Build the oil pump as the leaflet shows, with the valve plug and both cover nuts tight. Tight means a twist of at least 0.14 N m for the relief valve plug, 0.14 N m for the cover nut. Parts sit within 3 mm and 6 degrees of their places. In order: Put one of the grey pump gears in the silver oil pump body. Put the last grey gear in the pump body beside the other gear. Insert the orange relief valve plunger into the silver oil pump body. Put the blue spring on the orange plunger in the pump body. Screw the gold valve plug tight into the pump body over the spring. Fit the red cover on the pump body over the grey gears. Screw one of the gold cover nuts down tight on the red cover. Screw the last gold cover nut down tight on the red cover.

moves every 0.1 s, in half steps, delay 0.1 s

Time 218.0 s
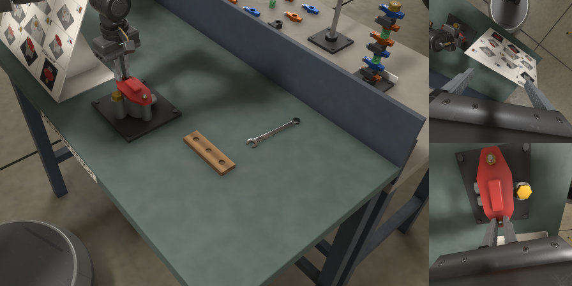C546 R443681487500600500424500435014e481586449 L391593525500600500415500552110e326501514

R498500500
R498500500500506500500
hold
hold
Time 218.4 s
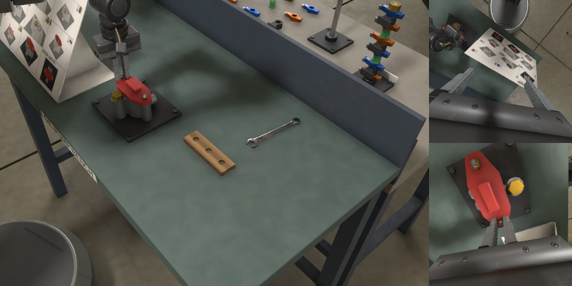C546 R443681487500600500414500448014e481587448 L391593525500600500415500552110e326501514

hold
R498500498500500500510
R498500498500500500507
hold
R500500500
hold
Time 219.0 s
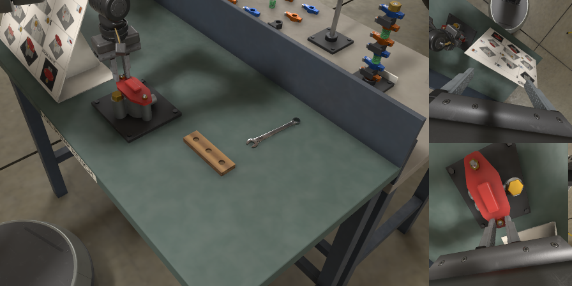C546 R443681487500600500414500448021e481587448 L391593525500600500415500552110e326501514

hold
hold
R500480500
R498456500500500500529e502464502
R496418496e506422498
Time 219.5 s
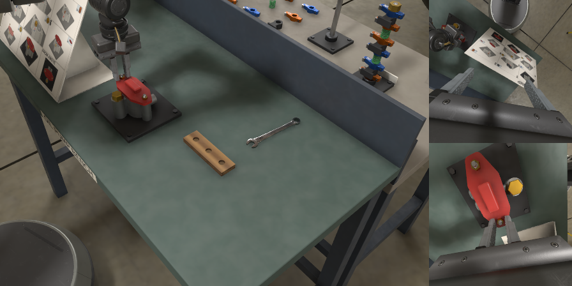C546 R443680487500600500414500448021e481586448 L391593525500600500415500552110e326501514

R493392489e500392500
R486384477e501384488
R480394468e497402484
R482424469e497436484
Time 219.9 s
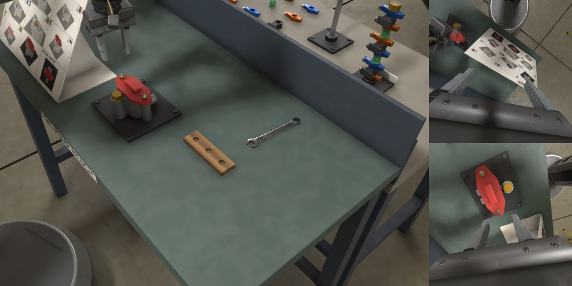C546 R441660485500600501414501448050e482569448 L391593525500600500415500552110e326501514

R488450479e497454490
R493476487e496472496
Re496484500
hold
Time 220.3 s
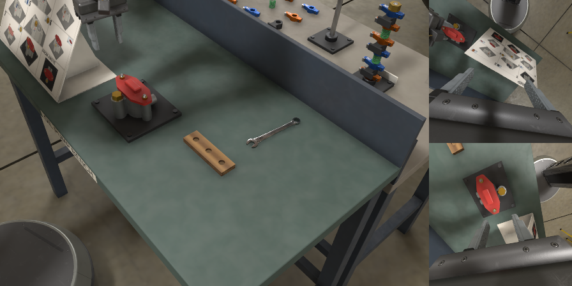C546 R439651481500600501414501448050e481558445 L391593525500600500415500552110e326501514

hold
hold
hold
hold
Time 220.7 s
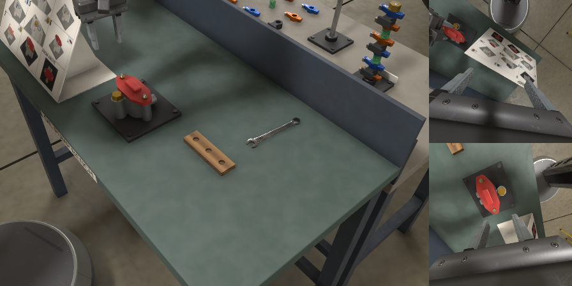C546 R439651481500600500414500448050e481558445 L391593525500600500415500552110e326501514

hold
hold
hold
hold
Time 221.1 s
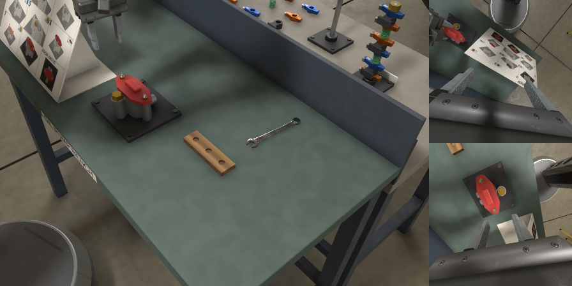C546 R439651481500600500414500448050e481558445 L391593525500600500415500552110e326501514

R500500500
done
